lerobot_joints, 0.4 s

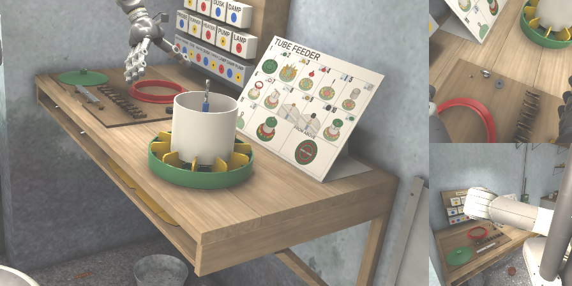R joints -96 71 -71 95 20 55 139, 565 356 966, 50 -37 -78, -59 -81 1, 152, tips 0 -120 156, 30 119 160, 0 118 160, -30 118 160. Torso joints 802. Camera 703 -1223 1433, 2 92 -40, 100 2 10
{"j1.pos": -95.7, "j2.pos": 71.0, "j3.pos": -70.8, "j4.pos": 94.5, "j5.pos": 20.2, "j6.pos": 54.9, "j7.pos": 138.7, "grip.pos": 100, "thumb_x.pos": 0.0, "thumb_y.pos": -119.6, "thumb_z.pos": 156.3, "index_x.pos": 30.3, "index_y.pos": 118.7, "index_z.pos": 160.2, "middle_x.pos": 0.0, "middle_y.pos": 118.3, "middle_z.pos": 160.4, "ring_x.pos": -30.3, "ring_y.pos": 118.3, "ring_z.pos": 160.5, "t1.pos": 802.1}

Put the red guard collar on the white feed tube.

{"j1.pos": -97.9, "j2.pos": 79.7, "j3.pos": -70.8, "j4.pos": 78.0, "j5.pos": 15.8, "j6.pos": 68.2, "j7.pos": 147.1, "grip.pos": 100, "thumb_x.pos": 0.0, "thumb_y.pos": -119.8, "thumb_z.pos": 156.4, "index_x.pos": 30.3, "index_y.pos": 118.9, "index_z.pos": 160.3, "middle_x.pos": 0.0, "middle_y.pos": 118.6, "middle_z.pos": 160.1, "ring_x.pos": -30.3, "ring_y.pos": 118.6, "ring_z.pos": 160.2, "t1.pos": 802.1}
